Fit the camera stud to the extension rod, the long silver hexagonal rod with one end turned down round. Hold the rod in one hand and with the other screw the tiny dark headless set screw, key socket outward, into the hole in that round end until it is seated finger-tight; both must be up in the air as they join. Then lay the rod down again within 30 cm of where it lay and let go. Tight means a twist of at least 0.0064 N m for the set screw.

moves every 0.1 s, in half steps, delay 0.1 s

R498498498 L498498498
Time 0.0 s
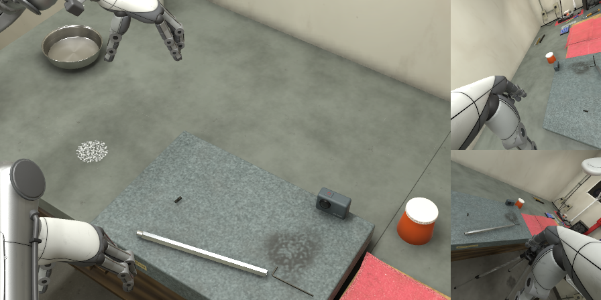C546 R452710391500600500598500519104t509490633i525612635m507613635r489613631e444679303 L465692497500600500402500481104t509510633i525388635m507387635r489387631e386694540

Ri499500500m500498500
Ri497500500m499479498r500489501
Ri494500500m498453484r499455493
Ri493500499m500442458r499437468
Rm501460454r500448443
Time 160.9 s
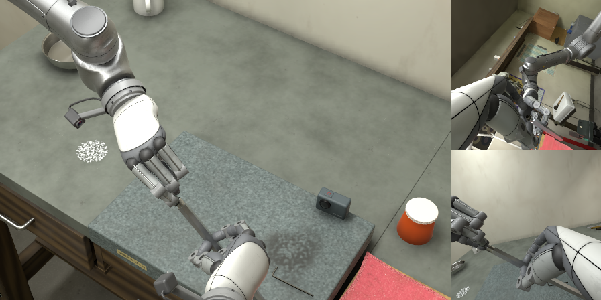C546 R498698398460559570576479562000t518541623i519562624m507549567r489546560e447725296 L486683406559573464490550586013t516470622i518428623m507453580r489457571e385632488

Rt497530482 L491492504484482509500
Rt497530482 L491492504475470514500
Rt497530482 L493494505464456520500
Rt497530482 L493494503455446526500
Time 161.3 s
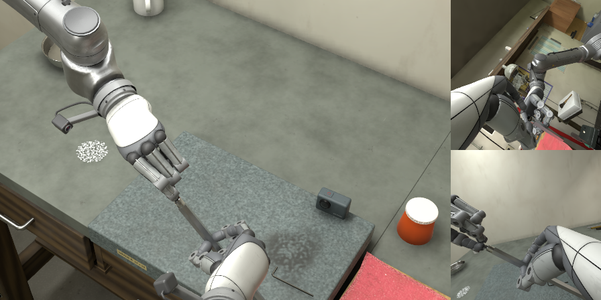C546 R498698398460559570576479562000t518541623i519562624m507549567r489546560e447725296 L485681407559572464468562572013t516470622i518428623m507453580r489457571e383633493

Rt497530482 L493498503447436533500e538564568
Rt497530482 L495500505443428536500e549562545
Rt497530482 L497498504439424536500
Rt497530482 L496496499439422536500e539506464
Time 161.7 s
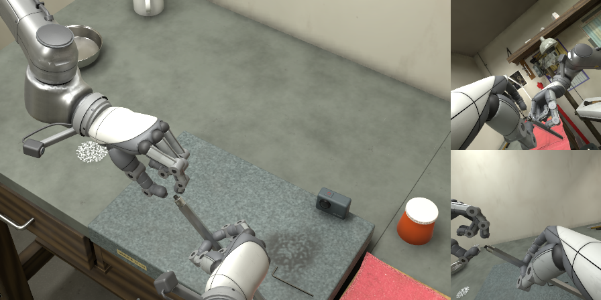C546 R498698399460559570576479562000t518541623i519562624m507549567r489546560e447725296 L484681408558573464427567517013t516470622i518428623m507453580r489457571e391644502

Rt497530482 L494496497439422536500
Rt497530482 L497496495438420538500
Rt497530482 L498500498441424536500
Rt497530482 L500502498445430533500e530490426
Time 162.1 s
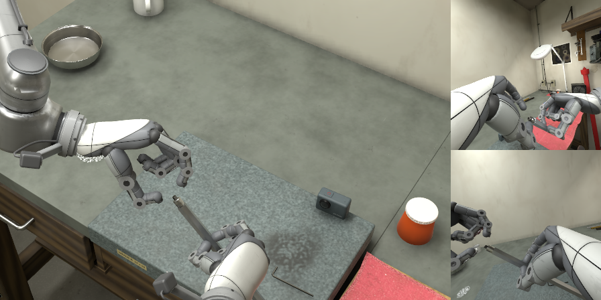C546 R498698398460559570576479562000t518541623i519562624m507549567r489546560e447725296 L484681407559572464422537449013t516470622i518428623m507453580r489457571e397641490

Rt497530482 L502502498454440528500
Rt497530482 L503502496461452523500
Rt497530482 L503502496472464517500
Rt497530482 L502502498484476511500
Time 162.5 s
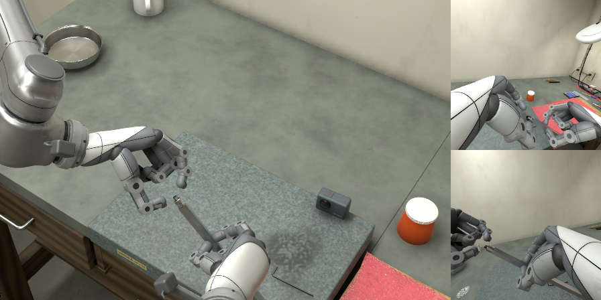C546 R498698398460559570576479562000t518541623i519562624m507549567r489546560e448725297 L485683406559572464443506418013t516470622i518428623m507453580r489457571e401641480

Rt497529482 L500502500491488504500
Rt497529482
Rt497530482 L498498502
Rt497529482
Rt497529482
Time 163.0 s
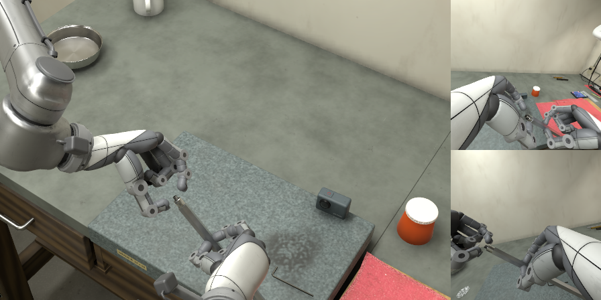C546 R498698398460559570576479562000t518541623i519562624m507549567r489546560e448725296 L485683406559572464447501415013t516470622i518428623m507453580r489457571e402641478

Rt497529482 L498498502500500500500
Rt497529482 L497498504t500499501i500502501
Rt497529483 L497500508496502499500t501496501i501504501
Rt497530483 L494502509492504497500i501505500
Rt497530483 L495502507t501495500i501506500
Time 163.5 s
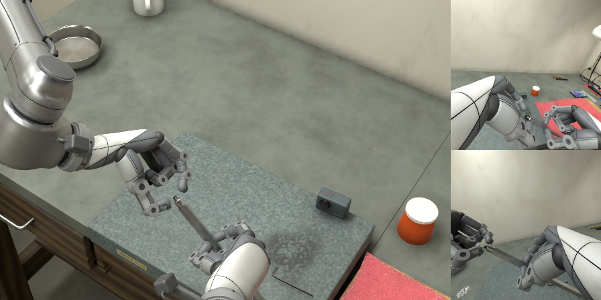C546 R498698398460559570576479562000t518541623i519562624m507549567r489546560e448725296 L485683407559571462446499416008t517467622i518431624m507453580r489457571e402642480

Rt497529482 Lt501495500i500506500
Rt497529482 Lt501495500i500505500
Rt497529482 Lt501495500i501506500
Rt497529483 Lt501495500i501506500
